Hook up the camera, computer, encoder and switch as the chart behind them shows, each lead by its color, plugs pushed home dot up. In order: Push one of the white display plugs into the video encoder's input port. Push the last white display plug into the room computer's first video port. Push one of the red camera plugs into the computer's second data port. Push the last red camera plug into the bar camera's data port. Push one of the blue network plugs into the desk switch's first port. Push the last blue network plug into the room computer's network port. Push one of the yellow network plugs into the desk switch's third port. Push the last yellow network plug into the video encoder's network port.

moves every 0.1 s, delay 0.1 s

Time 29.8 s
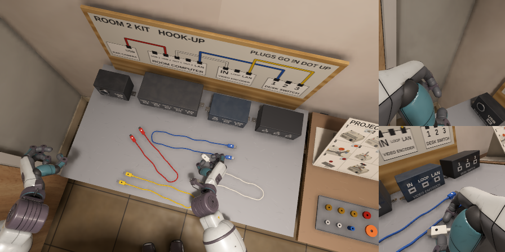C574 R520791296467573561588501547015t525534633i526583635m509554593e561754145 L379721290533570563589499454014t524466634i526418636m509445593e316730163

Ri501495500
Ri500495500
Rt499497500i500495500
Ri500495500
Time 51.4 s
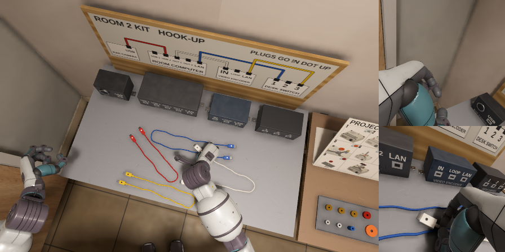C574 R516791301489599509570501572000t525547633i528567636m509554583e561753176 L379721290533570563589499454014t524466634i526418636m509445593e316730163

R499494497m500501497
R498491494499499500500
R497493488t500505497i500495497m500502498
R496496483t500503498i500496498m500501500
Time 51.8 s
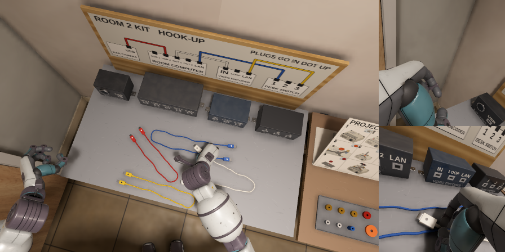C574 R516789300489599508569502572000t525548634i528567636m509555579e561753176 L379721290533570563589499454014t524466634i526418636m509445593e316730163

R496500482m500500501
R497502486t500504498m500500502
R498505491m500500502
R498507496e502500496
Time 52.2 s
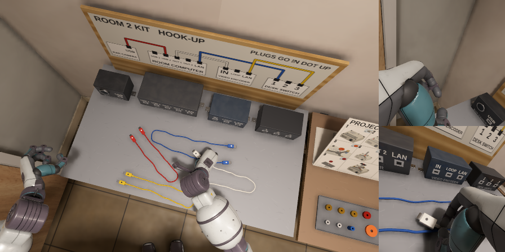C574 R515788293490599508569502572000t525547633i528567636m509555580e562754171 L379721290533570563589499454014t524466634i526418636m509445593e316730163

R499506498t500503498i500498498m500499502e502499498
Rt500498499i500503499m500499506e501500499
Rt500494500i499508500m500500507
Rt500493500i499509500m500500506
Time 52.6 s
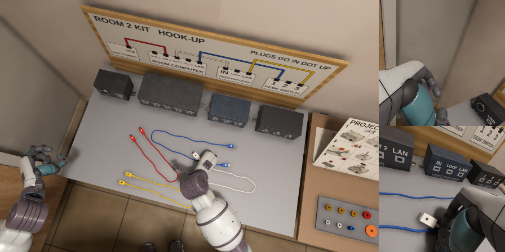C574 R514790292489599508569502572000t524547633i527568635m509554583e562753170 L379721290533570564589499454014t524466634i526418636m509445593e316730163

Rt500494500i499508500m500500507
Ri500503500
Ri500501500
Rt500500501i500499500
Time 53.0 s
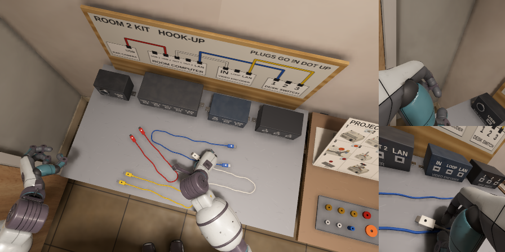C574 R514790292489599508569502572006t524540633i527578635m509554592e562754170 L379721290533570563589499454014t524466634i526418636m509445593e316730163

R500496500t500499500i500501500
R500488500t500499500
R500479501
R500473501
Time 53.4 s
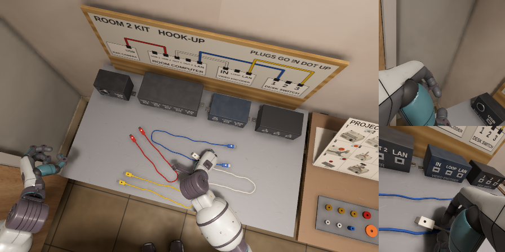C574 R514787292489599508569502572008t524538633i527578635m509554593e563753171 L379721290533570563589499454014t524466634i526418636m509445593e316730163

R500473501e504496509
R501477500e504496509
R501485500e502498506
Re500500502
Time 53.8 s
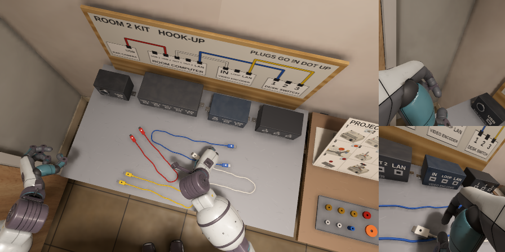C574 R514777292490599508569501572008t524538633i527578635m509554593e564752174 L379721290533570564589499454014t524466634i526418636m509445593e316730163

hold
hold
R499501500t500501500
R493503502500498501500i500499500
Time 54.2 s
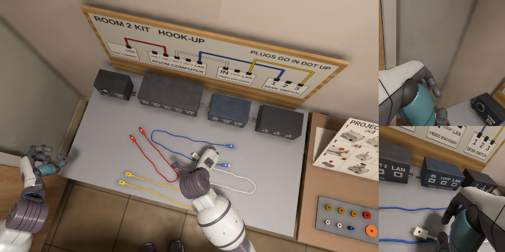C574 R514776292489599508569502573008t524538633i527578635m509554593e564752174 L379721290533570563589499454014t524466634i526418636m509445593e316730163

R486506505500494501500
R478509508500490500500
R473511510501487500500
R469514511501486500500e498499511
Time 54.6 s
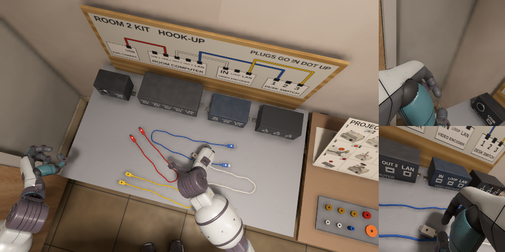C574 R509778294488599507563502578007t524539633i527578635m509554593e562752176 L379721290533570563589499454014t524466634i526418636m509445593e316730163

R469514510500486501500
R474514509500488501500
R479515507500491501500
R487516504501494501500
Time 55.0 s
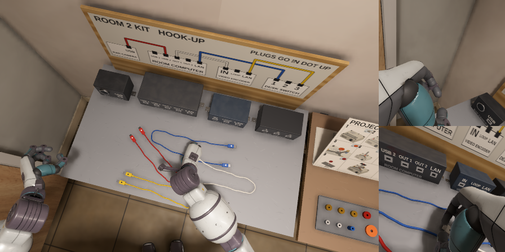C574 R496784298487599505547502588007t524539633i527577635m509554593e560752181 L379721290533570563589499454014t524466634i526418636m509445593e316730163

R494514502
R498513500500499500500
R499510500
hold
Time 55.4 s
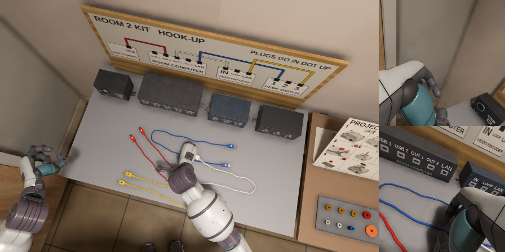C574 R493790299487599504542502591007t524539633i527577635m509554593e559753180 L379721290533570563589499454014t524466634i526418636m509445593e316730163

hold
Rt500501500i500499500
Rt500504500i500495500
hold
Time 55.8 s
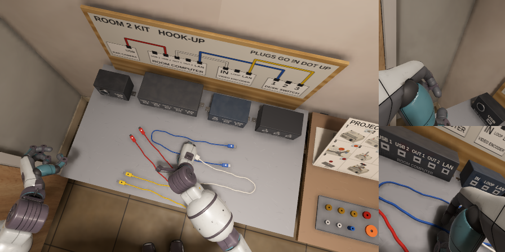C574 R493791299487599504542502591005t524540633i527576635m509554593e559753180 L379721290533570563589499454014t524466634i526418636m509445593e316730163

Rt500504500i500496500
Rt500503500i501496500
Ri501496500
Rt500503501i501496501
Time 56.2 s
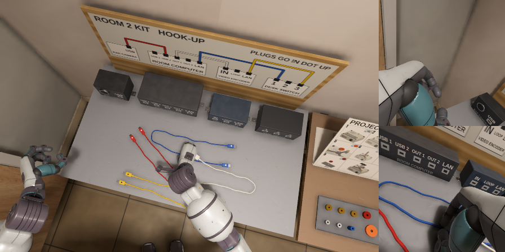C574 R493791299487599504542502591000t524544633i527571635m509554593e559753180 L379721290533570563589499454014t524466634i526418636m509445593e316730163

Rt500503501i500496501
Rt500503500i500496500
Rt500504500i500495499
Rt500504500i501495499
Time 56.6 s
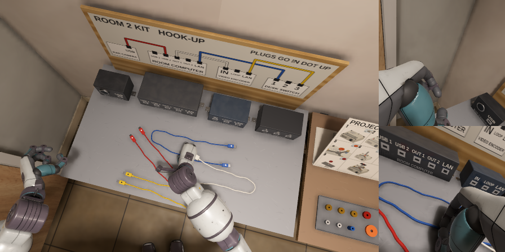C574 R493791299487599504542502591000t524547633i528566635m509554593e559753180 L379721290533570563589499454014t524466634i526418636m509445593e316730163

hold
Rt500501499i500498499
Rt500505497i501495497m500500497
Rt500507496i501492495m500499496
hold
Rm500500496
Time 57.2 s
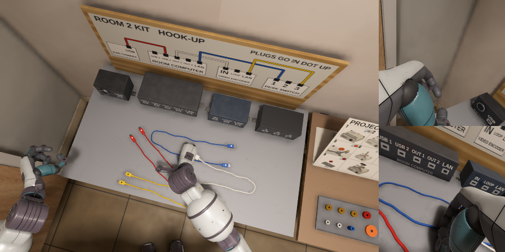C574 R493791299487599504542502591000t524548633i528566636m509554590e559753180 L379721290533570563589499454014t524466634i526418636m509445593e316730163

Rm500500496
Rm500500496
Rm500500496
Rm500500496
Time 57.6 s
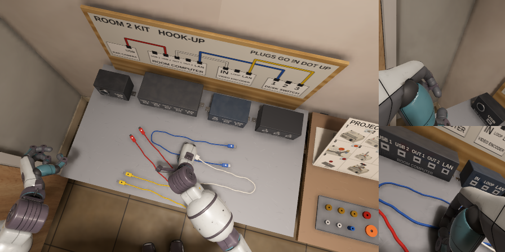C574 R493791299487599504542502591000t524548633i528565636m509554586e559753180 L379721290533570563589499454014t524466634i526418636m509445593e316730163

Rm500500496
R500500497m500500496
R500499493m500501497
R499497487
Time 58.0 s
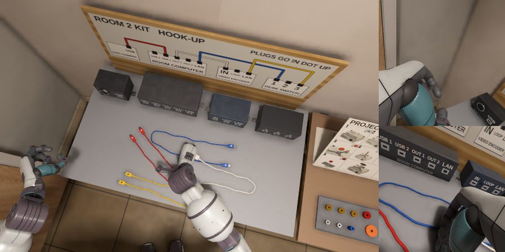C574 R493791299487599504542502591000t524548633i528566636m509554581e559753180 L379721290533570563589499454014t524466634i526418636m509445593e316730163

R497496483501499500500m500502499e507499489
R496498480i501493497e508499487
R497500480t500504498i501495498
R497501485i501496498m500500501
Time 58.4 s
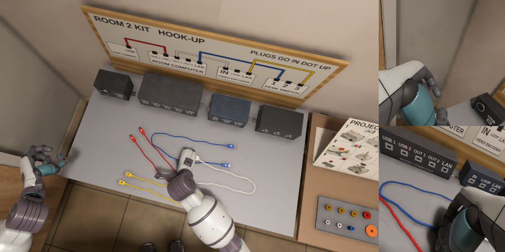C574 R492790292487599505541501591000t524548633i528565636m509556579e561753175 L379721290533570563589499454014t524466634i526418636m509445593e316730163

R498501490t500504498m500499502
Rt500501498i500500498m500499504
Rt500496499i499507499m500498509
Rt500492499i499511499m500498510
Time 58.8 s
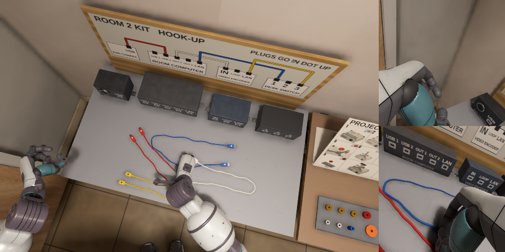C574 R491790288487599505541501591000t524547633i528566635m509555582e562753172 L379721290533570563589499454014t524466634i526418636m509445593e316730163

Ri499511500m500500510
hold
Rt500498501
hold
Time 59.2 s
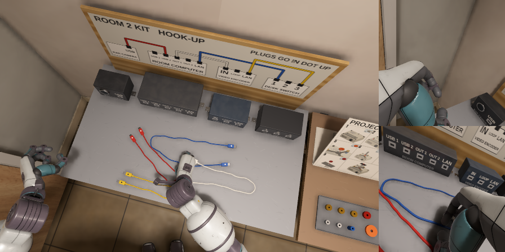C574 R491790288487599505541501591006t524540633i527578635m509554593e562753172 L379721290533570563589499454014t524466634i526418636m509445593e316730163

R500499500t500499500
R500493500t500499500
R500485500
R500477500
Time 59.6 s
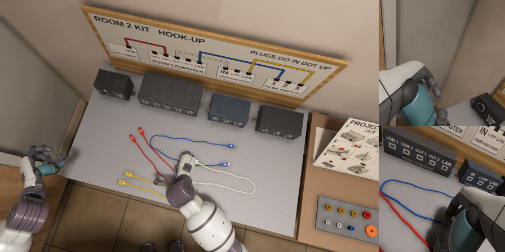C574 R491787288487599505541501591007t524539633i527578635m509554593e562753173 L379721290533570563589499454014t524466634i526418636m509445593e316730163

R500473500
R500474500e503496511
R500480500
R500489501
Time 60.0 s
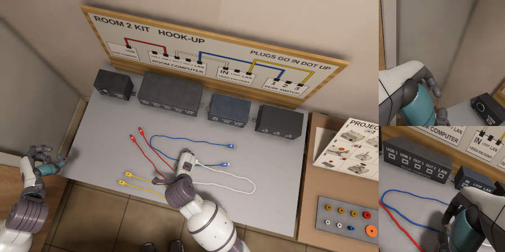C574 R491776288487599505541501591008t524538633i527578635m509554593e563752176 L379721290533570564589499454014t524466634i526418636m509445593e316730163

hold
R500500500
hold
R501500500500500501500t500498500i500502500
R505500500501501504500t500495500i499505500
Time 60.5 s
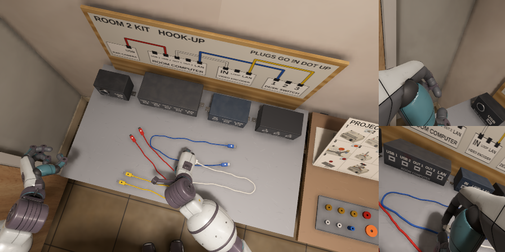C574 R491776288486599505541501591008t524538633i527578635m509554593e563752177 L379721290533570563589499454014t524466634i526418636m509445593e316730163

R511500499503502507500t500494500i499506500
R518501498505502510500
R523500498507502513500
R525500498507503515500
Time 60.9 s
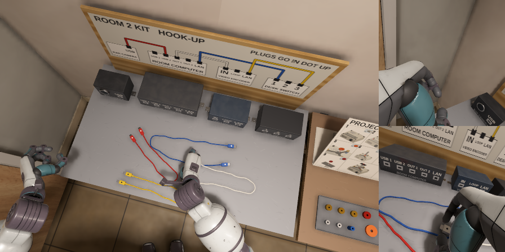C574 R497776288473596511543501590017t524533633i526584635m509554593e569750166 L379721290533570563589499454014t524466634i526418636m509445593e316730163

R525501498508503516500
R525502498508503515500
R525502498508503515500
R524501498508503515500e512488465
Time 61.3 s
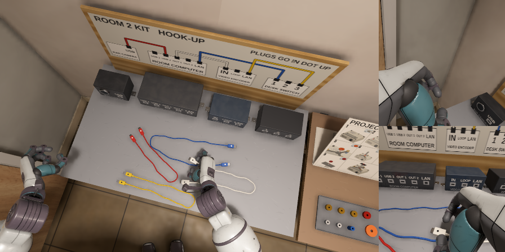C574 R507775288453585523547502588017t524532633i526584635m509554593e576746150 L379721290533570563589499454014t524466634i526418636m509445593e316730163

R523502498508503514500e510489468
R519501499507503512500
R514502498505502509500
R507500500503501505500
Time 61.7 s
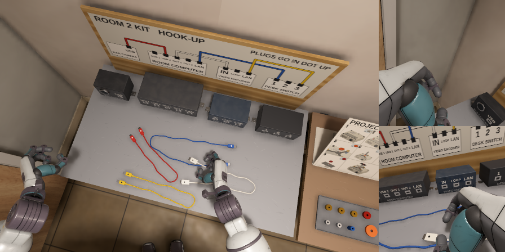C574 R515775287441573533550502587017t524532633i526584635m509555593e580742140 L379721290533570563589499454014t524466634i526418636m509445593e316730163

hold
hold
hold
R496505503501501500500
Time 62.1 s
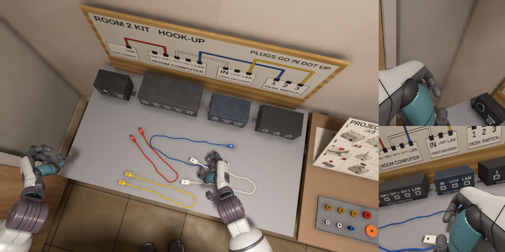C574 R516775288439572534550502586017t524532633i526584635m509555593e580741139 L379721290533570563589499454014t524466634i526418636m509445593e316730163

R490511506501502500500
R484518509501503499500
R482521512501504499500
R483522510
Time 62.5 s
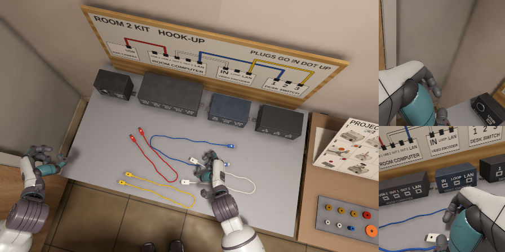C574 R510782291441572537554501584017t524532633i526584635m509555593e569749140 L379721290533570563589499454014t524466634i526418636m509445593e316730163

R488519508501502500500
R493515504
R496510502500501500500
R500505503
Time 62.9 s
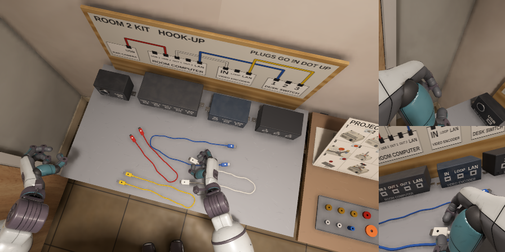C574 R506789293442572538555500583017t524532633i526584635m509555593e562753141 L379721290533570563589499454014t524466634i526418636m509445593e316730163

R502501504
R504500507e506498507
R505500509
R506500510
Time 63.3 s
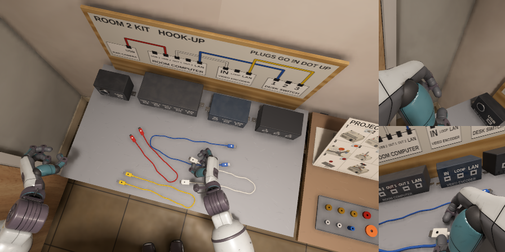C574 R507789296442572538555500583017t524532633i526584635m509555593e562753142 L379721290533570563589499454014t524466634i526418636m509445593e316730163

R506500510
R505500509
R504500507
R503501504
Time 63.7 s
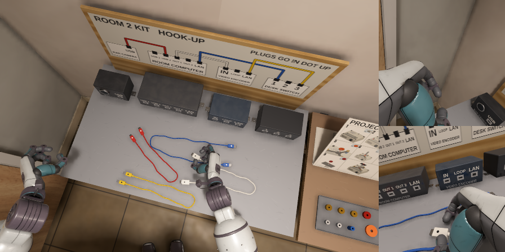C574 R510789300442572538555500583017t524532633i526584635m509555593e565753147 L379721290533570563589499454014t524466634i526418636m509445593e316730163

R501500501
R499500498
R498500496
R498500497
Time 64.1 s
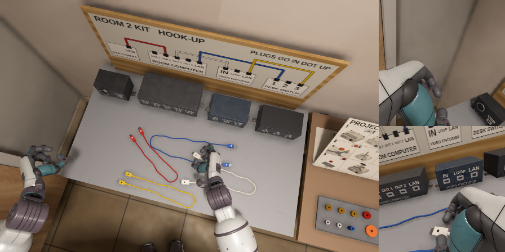C574 R510789300442572538555500583017t524532633i526584635m509555593e565753147 L379721290533570563589499454014t524466634i526418636m509445593e316730163

hold
hold
hold
R499501500500507500500
R498501499500514500500t500503499i500498499m500500499
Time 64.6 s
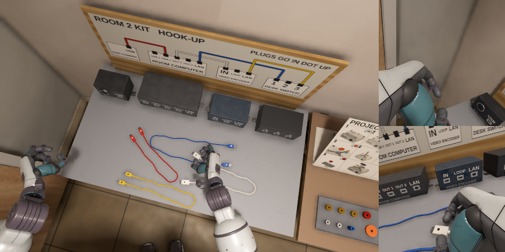C574 R509789299442572538555500583017t524532633i526584635m509555593e564753146 L379721290533570563589499454014t524466634i526418636m509445593e316730163

R498501498500511499500t500501500i500499500m499500500
R499500500500505499500t500501500
Rt500502500i500498500m500500498
R501501501t500505499i501495499m500499496
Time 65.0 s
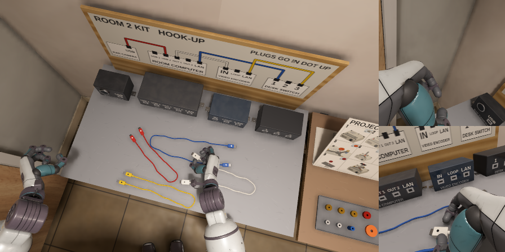C574 R509789299448572545566500575015t524534633i526583635m508554593e550759142 L379721290533570564589499454014t524466634i526418636m509445593e316730163

Ri501495498
Ri501497499m500500496
Rt500503499i500498499m501500496
Rt500503499i500498500m501500496
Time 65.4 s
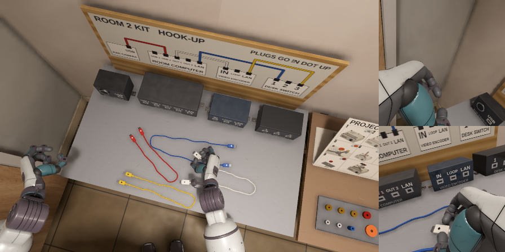C574 R509790299448572545566500575008t525538632i527578633m508554589e550759142 L379721290533570563589499454014t524466634i526418636m509445593e316730163

Ri500498500m500500496
Rm500500496
Rt500500501i500499501m500500496
Rm500501498
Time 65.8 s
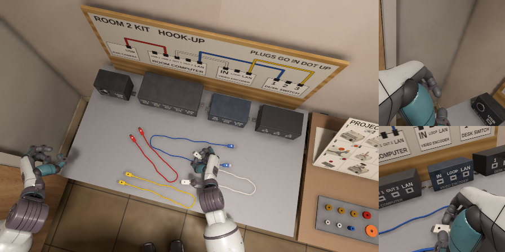C574 R509790299448572545566500575005t525540632i527577634m509554583e550759142 L379721290533570563589499454014t524466634i526418636m509445593e316730163

Rt500501500m500501500
Rt500502500i500498500
Rm500500501
Rt500503500
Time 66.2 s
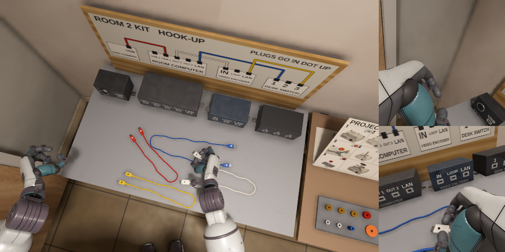C574 R509790299448572546566500575006t525540632i526577635m509555582e550759142 L379721290533570563589499454014t524466634i526418636m509445593e316730163

R499499500
R499496500t500503499i501497499
R502494502500502501500m500500499
R507495508500508501500t500503499e483506504
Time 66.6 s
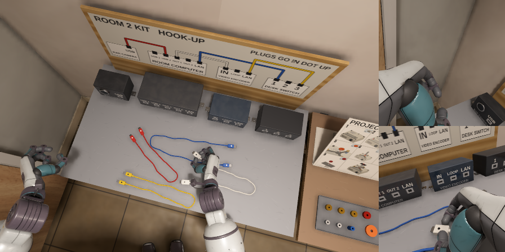C574 R509789299448572545566500575005t524540633i526577635m509555582e550759142 L379721290533570563589499454014t524466634i526418636m509445593e316730163

R510499512500512500500t500502499i500498499
R510501513500514499500i500497499m500500501
R508504510500511499500t500503499
R504505505500506500500t500504499m500501500
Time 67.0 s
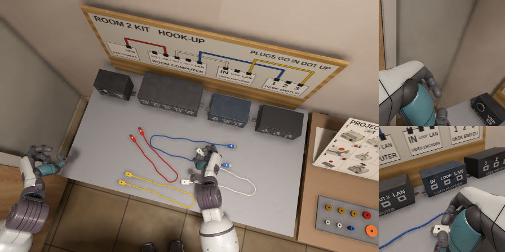C574 R513788303455572552576501565005t524540633i527577635m509555582e539763144 L379721290533570563589499454014t524466634i526418636m509445593e316730163

R502506501t500502499i500498499m500500499
Rt501500500i500500499
Rt500499500i500501500
Rt500499500
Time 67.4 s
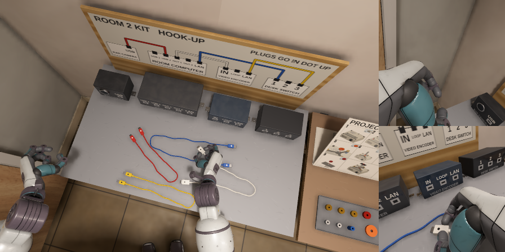C574 R514790305457572554579501561005t524540633i526577635m509555581e534764145 L379721290533570563589499454014t524466634i526418636m509445593e316730163

Rt500498500i500502500
Rt500498500i500502500
Rt500495500i499506500m500500501
Ri500504500m500499506
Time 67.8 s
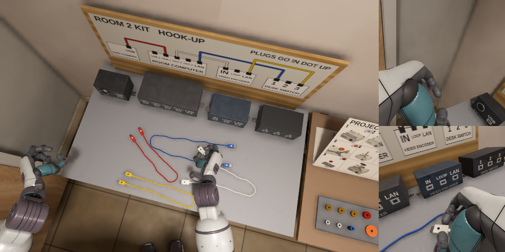C574 R514790305457572554579501561008t524539633i526578635m509555581e534764145 L379721290533570563589499454014t524466634i526418636m509445593e316730163

Ri500503500m500500507
Rt500498500i500501500m500500508
Rm500500506
hold
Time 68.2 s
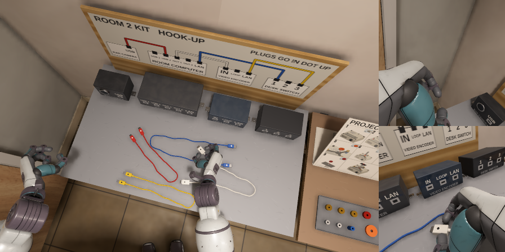C574 R514790305457572554579501561014t524534633i526583635m509554589e534764145 L379721290533570563589499454014t524466634i526418636m509445593e316730163

hold
Rm500500501
hold
R501502501500501500500
R501503502500502499500
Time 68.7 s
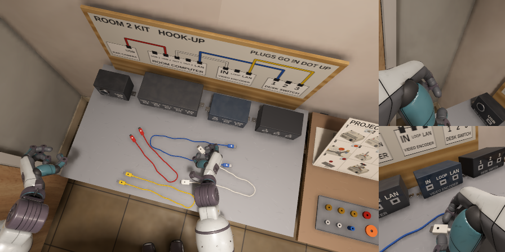C574 R514790305457572555580501561015t524534633i526583635m509554592e534764145 L379721290533570563589499454014t524466634i526418636m509445593e316730163

R500504501
R500504501m499501501
hold
hold
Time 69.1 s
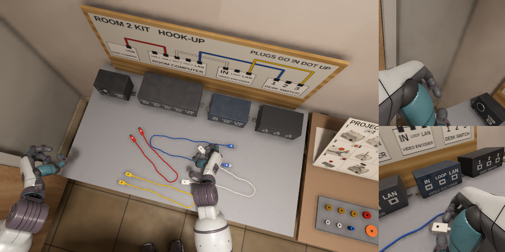C574 R514791305459573555580501559015t525534633i526583635m508554592e532765145 L379721290533570563589499454014t524466634i526418636m509445593e316730163

hold
Rt499500500m500500501
R500503500t499502500i500498500
Rt499505500i500495500
hold
